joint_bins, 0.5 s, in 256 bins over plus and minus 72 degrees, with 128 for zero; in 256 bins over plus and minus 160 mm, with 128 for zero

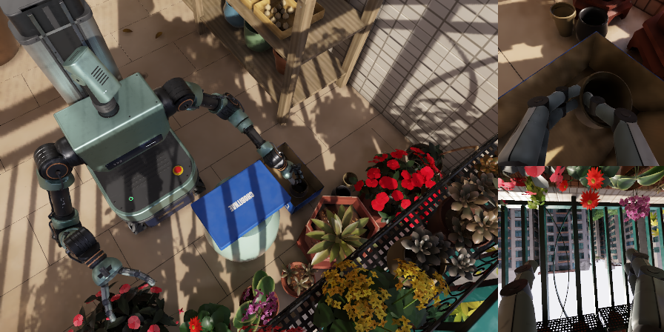R joints 16 24 137 22 -80 -77, 573 -250 524, 92 14 -37, -15 99 1, 126, tips 0 -75 146, 12 74 147, -12 74 147. L joints -8 40 81 8 -46 146, 468 603 106, 46 45 -76, 70 -71 0, 2, tips 0 9 145, 12 -8 146, -12 -11 146. Torso joints 86. Camera 827 -22 1633, -33 27 -90, 59 81 3

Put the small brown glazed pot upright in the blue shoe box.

128 128 128 128 128 128 255 128 128 128 128 128 128 128 128 128 130 125 124 127 130 126 1 128 128 128 128 127 129 128 128 128 128
